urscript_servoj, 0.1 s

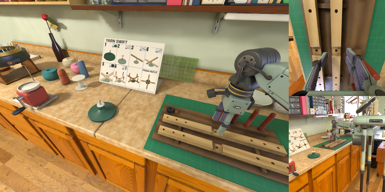R joints 76 107 -70 110 -67 102 -51, 631 -123 80, 0 0 -100, 100 1 0, 54. Torso joints 618. Base. Camera 236 33 446, 74 30 -61, 38 -93 0
servoj([1.3191, 1.8622, -1.2189, 1.9238, -1.1698, 1.7857, -0.8833])
rq_move(141)
set_torso([0.618])
set_base([0.000, 0.000, 0.0000])

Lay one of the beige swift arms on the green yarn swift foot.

servoj([1.3240, 1.8491, -1.2319, 1.9440, -1.1836, 1.7725, -0.8766])
set_base([0.000, 0.000, -0.0001])
